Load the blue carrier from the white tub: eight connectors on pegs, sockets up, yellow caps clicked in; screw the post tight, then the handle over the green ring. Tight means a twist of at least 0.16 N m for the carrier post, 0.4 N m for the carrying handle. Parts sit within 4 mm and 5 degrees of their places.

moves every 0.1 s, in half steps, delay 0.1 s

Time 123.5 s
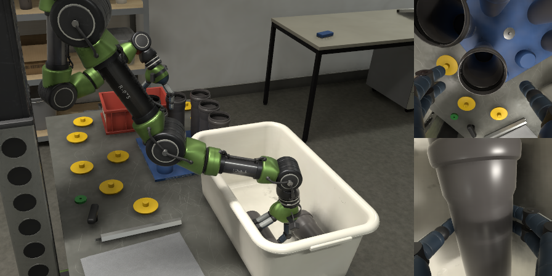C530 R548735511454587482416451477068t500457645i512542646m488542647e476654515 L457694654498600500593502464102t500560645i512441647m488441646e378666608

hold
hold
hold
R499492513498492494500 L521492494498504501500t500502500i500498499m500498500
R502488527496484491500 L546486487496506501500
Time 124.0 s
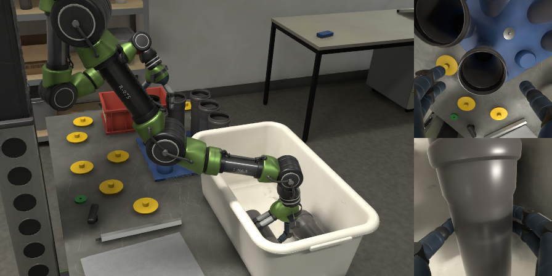C530 R549734511453587482416450477068t500457645i512542646m488542647e476655515 L457694654498600500593502464102t500560645i512441647m488441646e379666608

R503480546495474482500 L583478477494512502500
R503476557493466477500 L606474470493514503500i500499500m500500501
R502470566494462472500 L622470462491516504500
R500468566493460471500 L629468457491516504500
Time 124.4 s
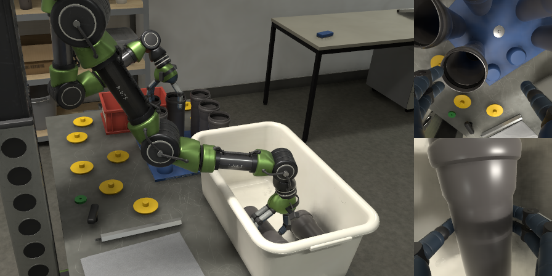C530 R550732516463589475416456468068t500457645i512542646m488542647e471657518 L468692651497600498591502459106t500562645i512439646m488439646e386667615

R498466567493458471500 L630466452491514504500
R495464566493458471500 L631464450491514504500
R492462567493458471500 L629464446491514504500
R489460566493460471500 L629462444491514504500
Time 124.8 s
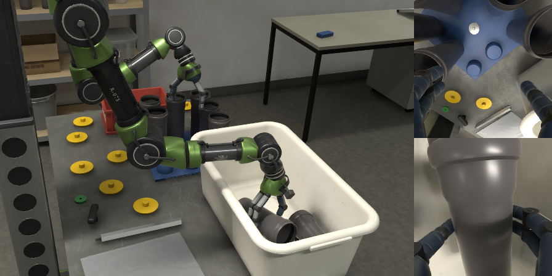C530 R550726528487593464420469449068t500457645i512542646m488542647e457662521 L491686643493600493587503451106t500562645i512439647m488439647e409665625

R487458567492460469500 L626462443491514504500
R487456565492460469500 L624458439491514505500
R485454566494458468500 L622456438491514505500
R483452567495458470500 L620452434494514507500
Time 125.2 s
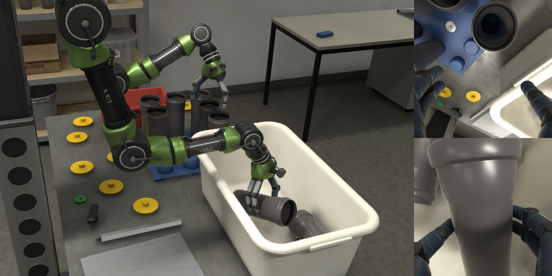C530 R549720539512591460429480433068t500457645i512542646m488542647e447665521 L511681634489599489583503444106t500562645i512439647m488439647e429658628

R480452565495458470500 L617450431494512507500
R476450567492460469500 L613446426494512507500
R474450566492460469500 L605442421492512507500
R474448566492460469500 L598436415493514509500
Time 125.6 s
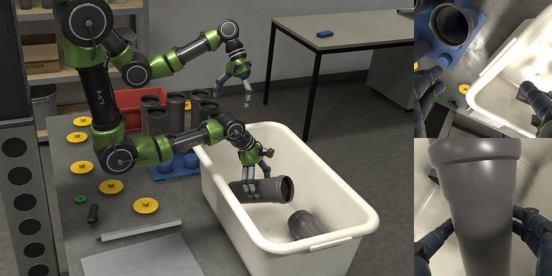C530 R547712550536586462443488418068t500457645i512542646m488542647e438667519 L530673623483598487578505438106t500562645i512439647m488439647e448646627

R471446565492460469500 L584430408494516511500
R469444565492460467500 L569426401492518514500
R468442566492460467500 L541424394493522516500
R466442567493460466500 L515424394492524518500
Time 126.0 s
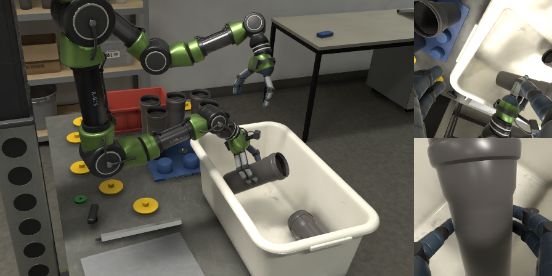C530 R544705559555577468459492409068t500457645i512542646m488542647e432667516 L543664610476596485573508432106t500562645i512439647m488439647e461635624

R464440567493460466500 L490434407495522519500
R461440566492460467500 L478448427496520517500
R459440567492460467500 L478468455
R458438570492462467500 L485482478
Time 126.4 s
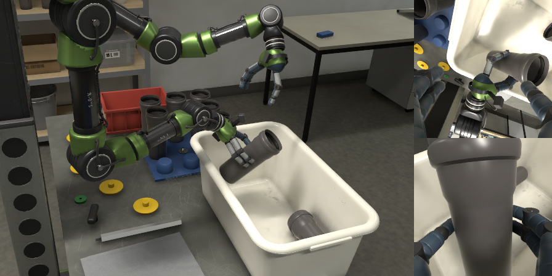C530 R539695570574564479478493403068t500457645i512542646m488542647e426667512 L544653595464592486563512423106t500562645i512439647m488439647e469624617

R458440570492462467500
R457440568492464467500
R463448559493468471500
R467458547495476476500
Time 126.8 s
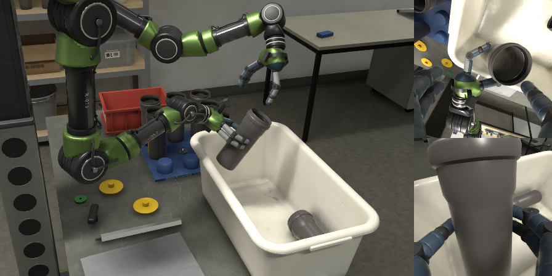C530 R532684582588547495500490400068t500457645i512542646m488542647e422666507 L542651592462591486560513421106t500562645i512439647m488439647e470623616

R479472529498484484500
R487484516
hold
hold
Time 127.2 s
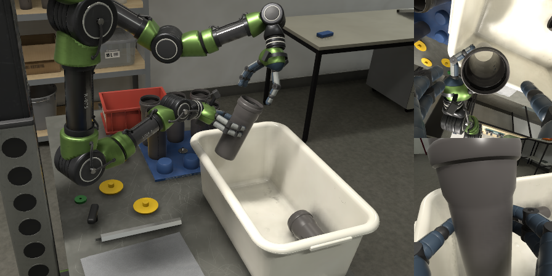C530 R529680587592538502507488401068t500457645i512542646m488542647e421666505 L542651592462591486560513421106t500562645i512439647m488439647e470623616

hold
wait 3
L494498500
hold
hold
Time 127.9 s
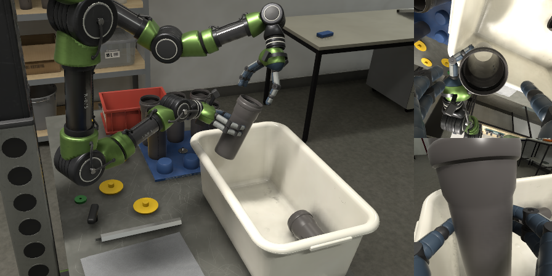C530 R529680587592538503508488401068t500457645i512542646m488542647e421666505 L542651592462591486560513421106t500562645i512439647m488439647e470623616

hold
hold
L490516497t500497500i500502500m500501500
L483534496t500490501i500507501m500506501
L477552492t500497501i500502501m500501500
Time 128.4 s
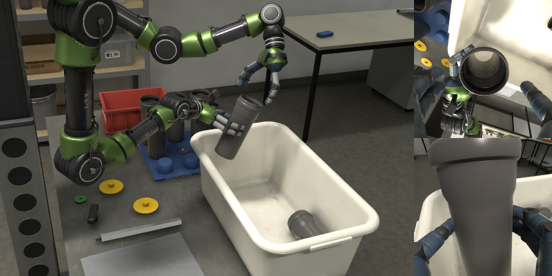C530 R529680587592538503508488401068t500457645i512542646m488542647e421666505 L542652592462591486560513421104t500561645i512440647m488440647e469623616

R496498501 L475556490t500490501i500508501m500508501
L473556491t500503499i500499499m500500499
L476550492t500503499i500499499
L481534495m500497499
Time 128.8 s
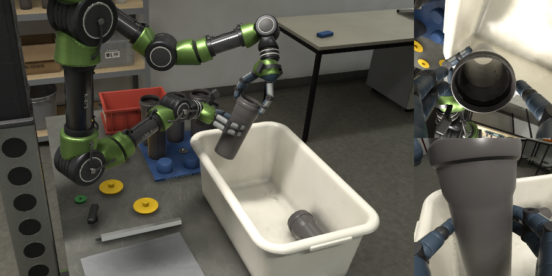C530 R529680588592538503508488401068t500457645i512542646m488542647e421666505 L538662591462591486561513421095t500556646i512444647m488444647e464631615

hold
hold
hold
L498500501
hold
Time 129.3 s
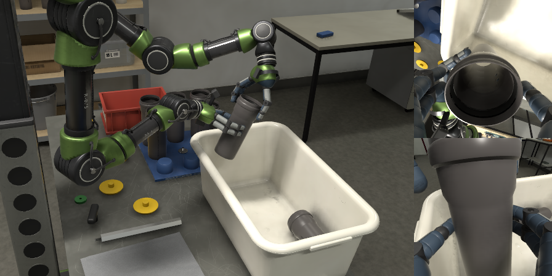C530 R529680588592538503508488401068t500457645i512542646m488542647e421666505 L537665590462591486560513421099t500559645i512442646m488442647e463632615

hold
Lt500491500i500509500m500509500
Lt500487500i500512500m500512500
Lt500488500i500512500m500512500
Lt500488500i500512500m500512500
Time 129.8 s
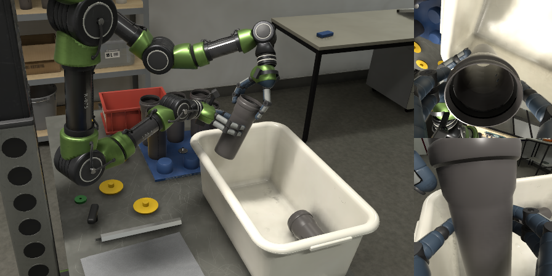C530 R529680588592538503508488401068t500457645i512542646m488542647e421666505 L537665590462591486560513421080t500549645i512452646m488452647e463632615

Lt500502500i500507500m500507500
Lt500489500i500507500m500507500
Lt500478498i500515499m500515499
Lt500467495i500521498m500520498
Lm500521498
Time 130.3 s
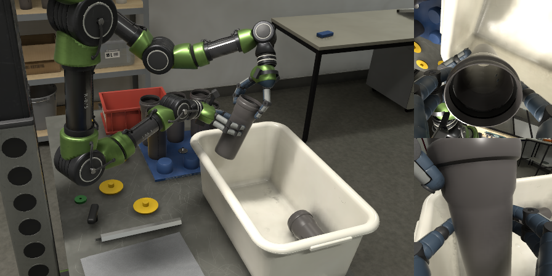C530 R529680588592538503508488401068t500457645i512542646m488542647e421666505 L537665590462591486560513421076t500547645i512454646m488454647e463632615

Lt500469494i500524497m500523497
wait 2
Rt500515499i500488499m500488499
R496498500t500501500i500500501m500500501
Rt500499500i500501500m500502500
R489496500t500498500i500503500m500503500
R474488499t500497500i500504500m500503500
R451480500t500493500i500508500m500507500 L497496503
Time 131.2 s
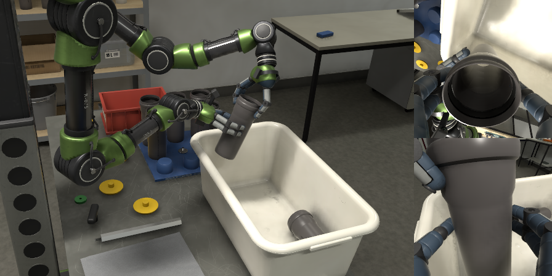C530 R529680588592538503508488401072t500455645i512544647m488544647e421666505 L537665590462591486560513421075t500546645i512454646m488454646e463632615

R426468498t500484500i500515500m500515500 L499478515502498493500
R411464496496500500500t500484500i500515499m500515499 L501456532502496484500
R419474490484496502500t500489500m500511499 L503428557503494473500
R442492482470492505500 L500410577504492466500
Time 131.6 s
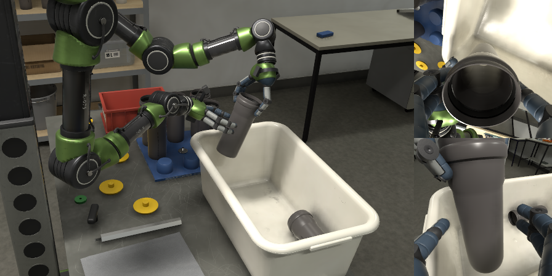C530 R520676587592538503508488401098t500441645i512557647m488557647e418665500 L537662592465593486561512422075t500546645i512454646m488454646e462633616

R481514477460488507500i500502500 L490406596505490462500
R513530473454486509500m500501500 L474416606506488461500
R540540472454484509500 L449442612508488465500
R554544468454484509500 L422466609508490471500
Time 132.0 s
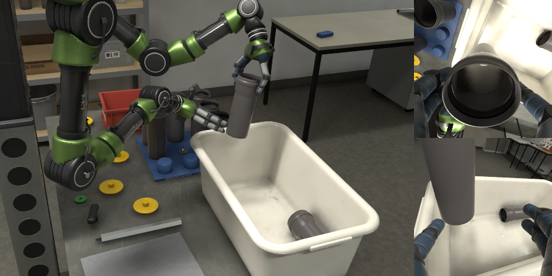C530 R514676584591541500514470405107t500437645i512562646m488561646e418665497 L537649605485598487567501425075t500546645i512454646m488454646e459637621

R563548463455482511500 L399488601508492477500
R568548461455480511500 L385502591507494484500
R571550456456478513500 L376516578506494489500
R575550454456476513500 L373530566503496492500
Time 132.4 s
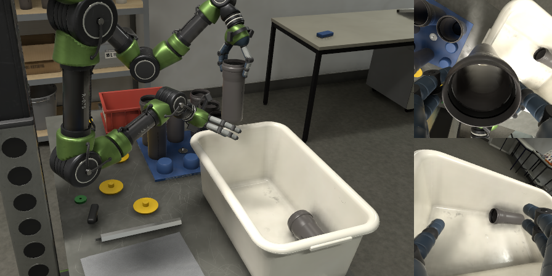C530 R524684578589546498524449418108t500437645i512562646m488562646e419666504 L524645622501600491570493429075t500546645i512454646m488454646e447647628

R578550451457474512500 L377554541
R579550448458474514500 L386576520500504500500
R577550445460474513500 L405600509501508504500
R576550441460472513500 L425616505504510505500
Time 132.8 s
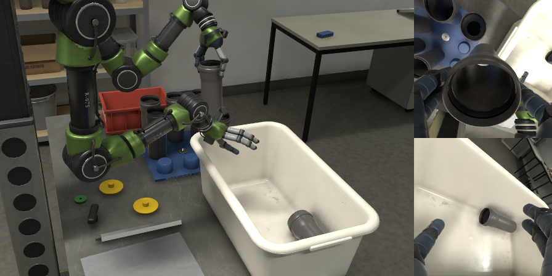C530 R536693571586551498539433436108t500437645i512562646m488562646e425667511 L505652631505600492571491430075t500546645i512454646m488454646e430657629

R574554437461472515500 L445630513507510506500
R571556434461470515500 L459636520507510506500
R568558431461470515500 L470636527508510505500
R565558430463470514500 L475632531510510503500
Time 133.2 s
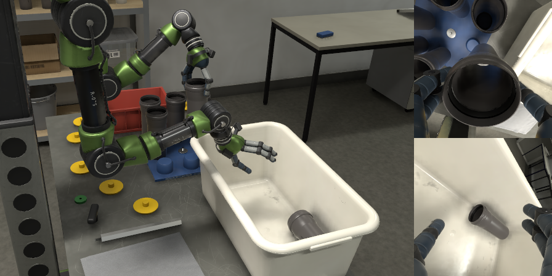C530 R550703560581558500554425462108t500437645i512562646m488562646e437667518 L494674633501600495566495425075t500546645i512454646m488454646e410665625

R562560427463470516500 L483614528510508503500
R559562426463468516500 L487590522507506502500
R557562425466468517500 L491556514504504500500
R556562427467470515500 L494528507
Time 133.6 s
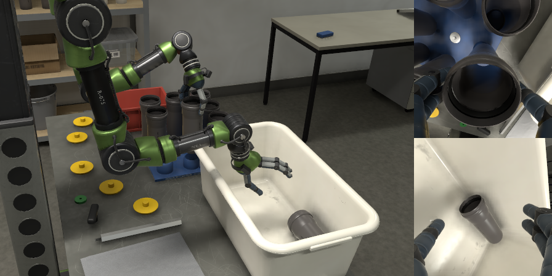C530 R559711550577564501563424485108t500437645i512562646m488562646e445666520 L492691637500600499563500423075t500546645i512454646m488454646e405666623

R548556436471474513500
R540546448476478511500
R524528467
hold
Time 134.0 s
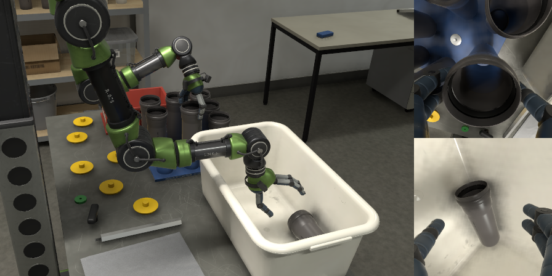C530 R567721540571570502570429508108t500437645i512562646m488562646e455663520 L491695638500600500563500422075t500546645i512454646m488454646e403666623

R502502495496498501500
hold
L498498501
hold
